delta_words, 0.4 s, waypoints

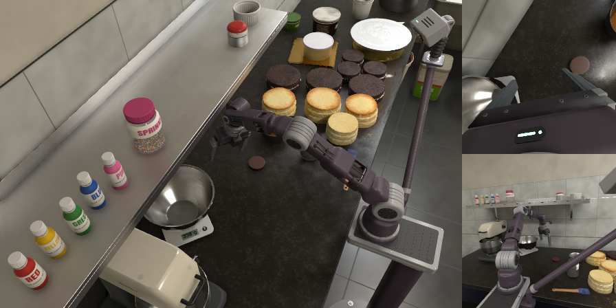R -85 1054 941, -23 96 16, 88 14 45, 110. Camera 2071, -5 75 66, 100 6 0

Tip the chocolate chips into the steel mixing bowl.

R right 68 down 12 away 73 tipaway 17 cw 9 tipleft 1
